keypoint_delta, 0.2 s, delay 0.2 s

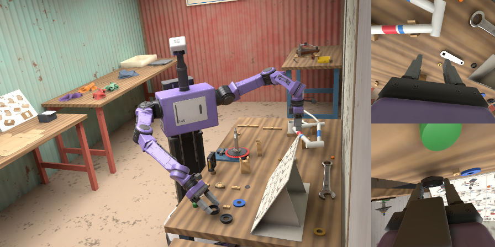R 5 892 1293, 62 64 -45, 58 0 81, 54. L 510 762 1759, -1 100 0, -14 0 -99, 53. Base. Camera 933, -5 35 93, 99 13 0

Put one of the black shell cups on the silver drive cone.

R521455568557500561501500565 L500500501 B500500500
